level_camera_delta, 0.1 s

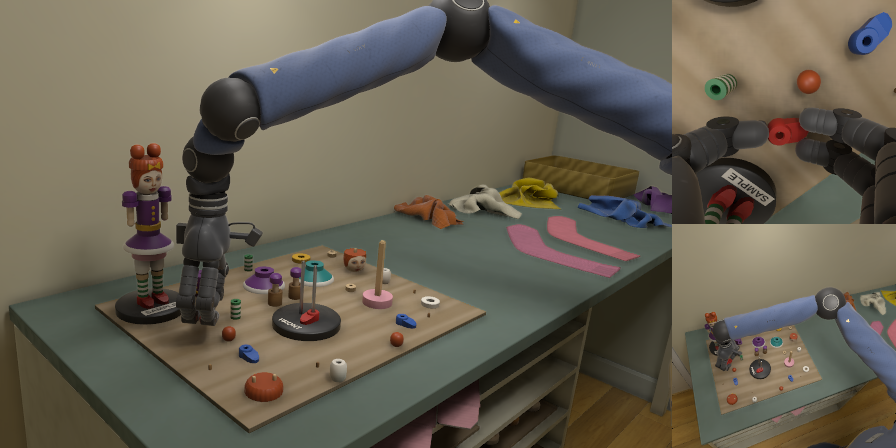R -186 448 899, -1 100 0, -7 0 -100, 24, tips 0 -25 158, 15 22 160, -15 22 160. Camera 488, 2 30 95, 100 -6 0

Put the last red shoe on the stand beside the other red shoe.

R532463512500518500485t500501499i500497499m500497499
